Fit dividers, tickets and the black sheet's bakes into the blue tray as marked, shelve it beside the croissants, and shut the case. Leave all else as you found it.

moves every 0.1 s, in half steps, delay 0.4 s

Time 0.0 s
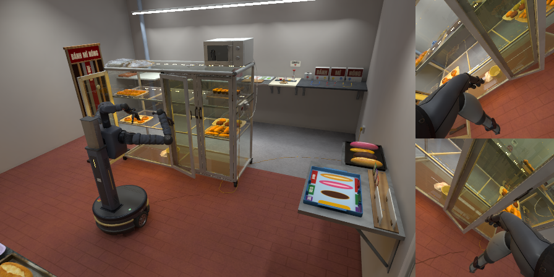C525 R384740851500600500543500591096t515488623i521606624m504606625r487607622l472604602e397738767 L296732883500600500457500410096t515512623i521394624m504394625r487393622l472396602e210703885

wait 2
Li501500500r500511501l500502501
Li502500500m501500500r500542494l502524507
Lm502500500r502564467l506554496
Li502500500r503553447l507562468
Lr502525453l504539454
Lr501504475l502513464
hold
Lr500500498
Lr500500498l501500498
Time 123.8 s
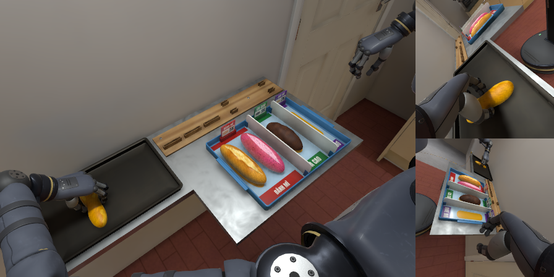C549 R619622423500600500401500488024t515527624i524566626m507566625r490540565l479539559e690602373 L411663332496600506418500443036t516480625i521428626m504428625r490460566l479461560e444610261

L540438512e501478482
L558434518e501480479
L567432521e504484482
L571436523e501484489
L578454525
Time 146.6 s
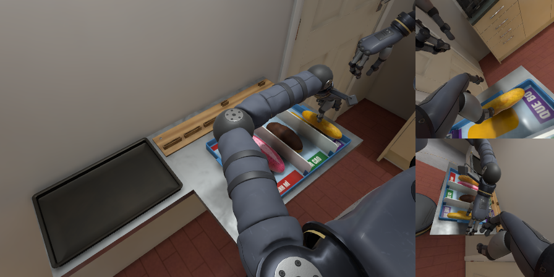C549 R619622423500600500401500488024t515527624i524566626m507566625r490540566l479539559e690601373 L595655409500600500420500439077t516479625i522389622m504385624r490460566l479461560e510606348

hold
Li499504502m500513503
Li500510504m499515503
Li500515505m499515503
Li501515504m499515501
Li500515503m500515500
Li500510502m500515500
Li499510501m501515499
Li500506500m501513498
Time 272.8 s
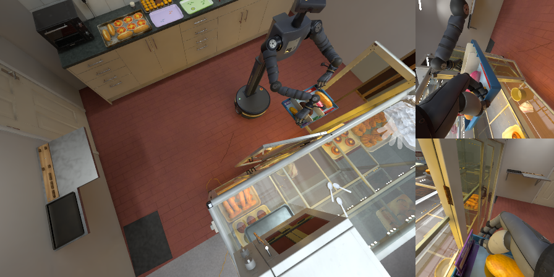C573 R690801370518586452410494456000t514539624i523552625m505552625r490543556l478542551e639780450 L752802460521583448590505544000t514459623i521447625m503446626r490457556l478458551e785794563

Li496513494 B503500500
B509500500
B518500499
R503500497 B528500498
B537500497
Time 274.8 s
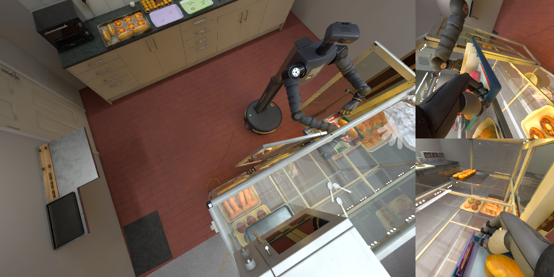C573 R726802297518586452410494456000t514539624i523552625m505552625r490543556l478542551e674780380 L788803388521583448590505544000t514459623i523447625m503447626r490457556l478458551e820794493

B519500500
B510500500
hold
hold
hold
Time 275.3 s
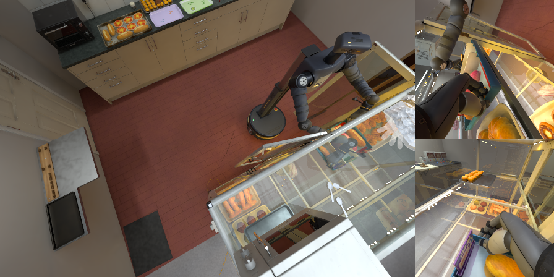C573 R736802279518586452411494456000t514539624i523552625m505552625r490543556l478542551e684780361 L798803369521583448590505544000t514459623i523447625m503447626r490457556l478458551e830794474

hold
hold
hold
hold
Lt500468483m502514493
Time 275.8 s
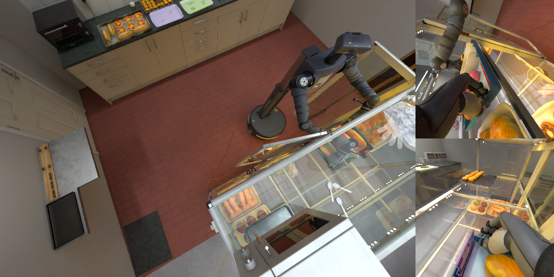C573 R736801279519586452410494456000t514539624i523552625m505552625r490543556l478542551e685780358 L798802369521583448590505544000t514459623i523447625m503447626r490457556l478458551e831794471

hold
hold
R495496493 L495498493m496512494
R491498478 L492498479
R487498464 L487498464
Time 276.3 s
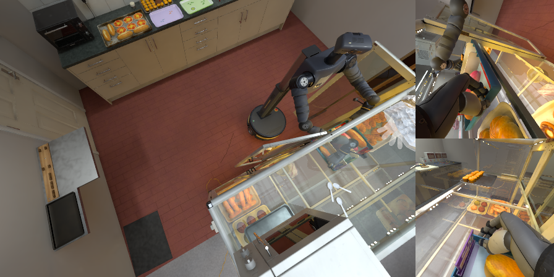C573 R736801278519586452411494456000t514539624i523552625m505552625r490543556l478542551e686780358 L798802369521583448590505544000t515459623i523446625m508446626r490457556l478458551e831794471

R482500454 L484500453
R481502450 L482502448m498513493
R484502450 L481504450
R486508462 L486508462
R492516479 L492516479
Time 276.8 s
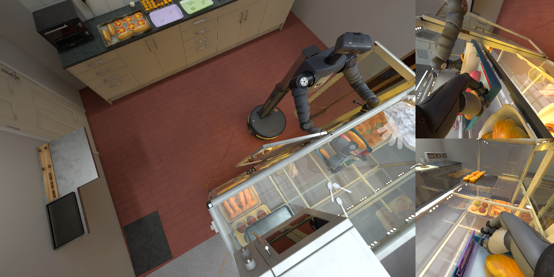C573 R734802272518586452411494456000t514539624i523552625m505552625r490543556l478542551e686778358 L796803363521583448590505544000t515459623i523446625m507446626r490457556l478458551e830794467

R494524492 L494526492
R497526497 L496532499
R497524500 L496526502
R499516501 L499516501
R497506503 L499506501
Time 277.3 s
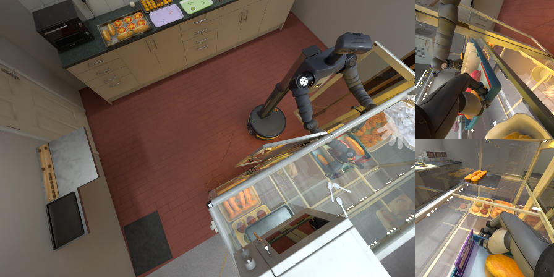C573 R731807261519586452411495456000t514539624i523552625m505552625r490543556l478542551e691772357 L793807352521583448590505544000t515459623i523446625m508446626r490457556l478458551e825796456

R497498503 L497500503
Lt501468482i498513494m497514492
hold
hold
Li496512495
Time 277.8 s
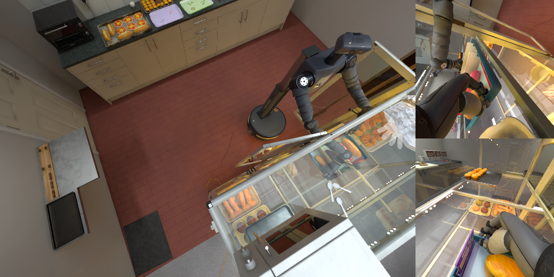C573 R730812261519586452411494456000t514539624i523553625m505552625r490543556l478542551e692773358 L793813351521583448590505544000t515459623i523446625m508446626r490457556l478458551e823798457

hold
R497492506 L499494507
hold
hold
hold
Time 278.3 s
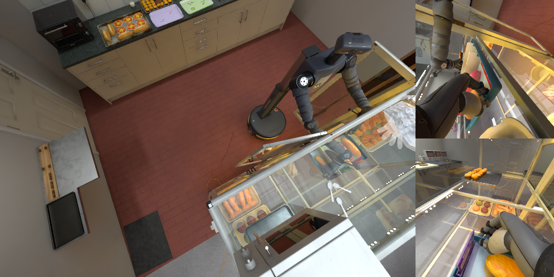C573 R730812261519586452411494456000t514539624i523552625m505552625r490543556l478542551e692773358 L793813351521583448590505544000t516459623i524446625m509446626r490457556l478458551e823798457

hold
R499496501 L500498503
R499502501 L500502503
R499504501 L499506504501500499500m496516492
R499506501 L500506503
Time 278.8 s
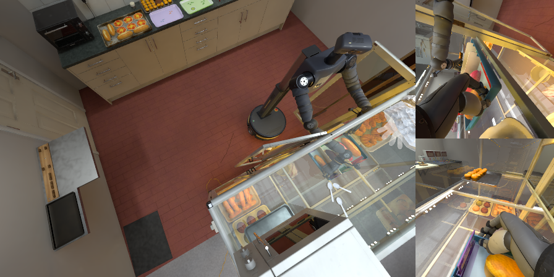C573 R730812261519586452411494456000t514539624i523552625m505552625r490543556l478542551e692774358 L793813351521583448590505544000t516459623i523446625m509446626r490457556l478458551e823798457

R499506501501502499500 L500508503
R500508503 L500510500t503469483m502514493
R500512503 L500510500
R500496500t504533483m499482489 L499498501
R500496500 Li498514494m499515492
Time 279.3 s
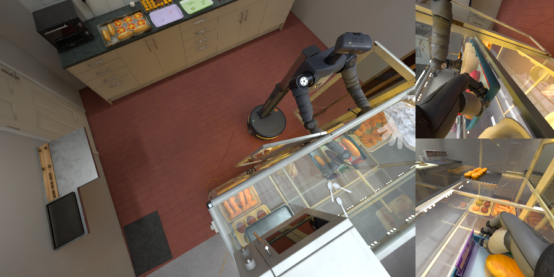C573 R730814261519586452410494456000t515539624i523552625m505552625r490543556l478542551e693774358 L793814351521583448590504544000t513458623i523446625m502446626r490457556l478458551e823798457

R500498500500500500500 L500500500
Li497513495m496516492
Li497512495m495516491
hold
L499496501
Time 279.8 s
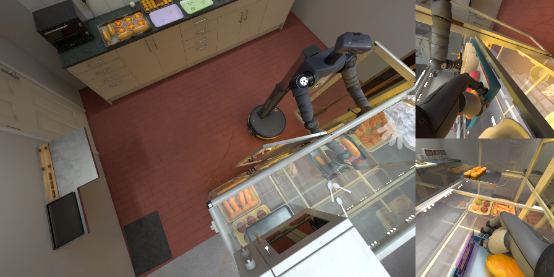C573 R730814261519586452410495456000t515539624i523552625m507552625r490543556l478542551e693773358 L792814351521583448590504544000t515458623i524446626m510446626r490457556l478458551e823798457

hold
Lt502469483i496511496m495517491
L501498501
L499496501
hold
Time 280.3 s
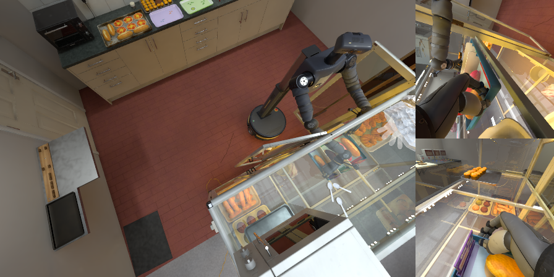C573 R730814261519586452410495456000t515539624i523552625m507552625r490543556l478542551e693773358 L792814351522583448590504544000t515459623i526446626m509446626r490457556l478458551e823798457

hold
hold
Lt503469482i496512495m496517490
hold
hold
